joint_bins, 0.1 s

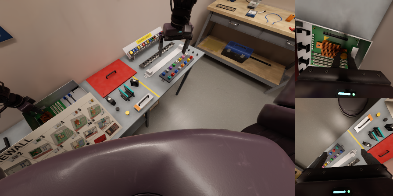R joints 135 28 -132 88 -74 39 142, 536 -202 339, 0 0 -100, 0 100 0, 110. L joints 81 63 -106 44 -69 14 36, 468 618 65, 0 0 -100, 63 78 0, 20. Torso joints 810. Base. Camera 122 -8 663, 48 -8 -87, -17 -99 0

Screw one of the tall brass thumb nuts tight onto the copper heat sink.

128 128 128 128 129 127 128 255 132 127 117 129 132 133 93 24 129 128 128 128
